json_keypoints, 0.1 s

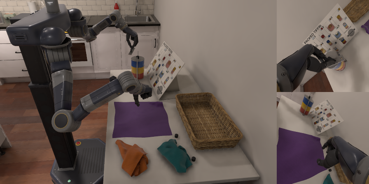R 452 -244 1023, 8 11 -99, 56 82 14, 26, tips 15 19 124, 15 75 125, 7 44 74, -10 41 66, -21 39 60. L 434 327 1109, 2 0 -100, -99 14 -2, 2, tips 15 -36 124, 25 -52 126, 6 -55 125, -10 -43 56, -22 -42 51. Base. Camera 378 -1035 1604, 6 83 -55, 100 -7 0
{"right": {"points": [442.0, -257.6, 1141.9, 438.8, -263.2, 1019.9, 464.4, -225.4, 1026.2], "thumb": [15.3, 18.6, 124.1], "index": [15.3, 75.4, 125.4], "middle": [6.6, 43.9, 74.1], "ring": [-9.8, 40.6, 66.5], "little": [-21.0, 38.8, 59.7]}, "left": {"points": [432.2, 327.2, 1228.8, 423.5, 328.5, 1108.6, 445.4, 325.5, 1109.0], "thumb": [14.9, -36.4, 124.0], "index": [24.8, -52.4, 125.5], "middle": [5.9, -54.5, 125.3], "ring": [-10.0, -43.0, 56.2], "little": [-21.8, -41.7, 50.9]}, "base": [0.0, 0.0, 0.000]}

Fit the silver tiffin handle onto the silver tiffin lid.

{"right": {"points": [442.2, -257.8, 1141.8, 438.9, -263.6, 1019.8, 464.5, -225.6, 1026.0], "thumb": [15.4, 18.4, 124.1], "index": [15.3, 74.8, 125.3], "middle": [6.6, 43.9, 74.2], "ring": [-9.9, 40.7, 66.6], "little": [-20.8, 38.7, 59.7]}, "left": {"points": [433.3, 331.2, 1229.2, 425.6, 332.0, 1109.1, 445.4, 329.5, 1109.4], "thumb": [18.5, -57.5, 115.9], "index": [21.1, -40.7, 120.6], "middle": [5.5, -46.4, 120.9], "ring": [-10.1, -42.8, 56.0], "little": [-21.4, -41.7, 50.8]}, "base": [0.1, 0.0, 0.000]}
